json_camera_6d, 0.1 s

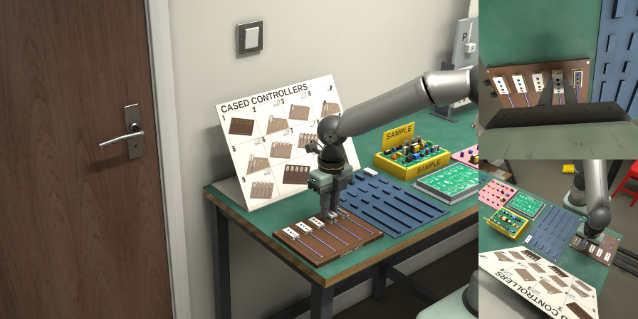R 232 130 1548, 3 89 45, 82 -27 50, 20. Camera 857, -2 -89 -45
{"arm": {"position": [0.232, 0.130, 1.548], "rotation": [-0.568, -0.356, 0.742, 0.823, -0.274, 0.498], "gripper": 0.020}}

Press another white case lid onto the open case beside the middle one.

{"arm": {"position": [0.233, 0.130, 1.548], "rotation": [-0.568, -0.357, 0.742, 0.823, -0.274, 0.498], "gripper": 0.014}}
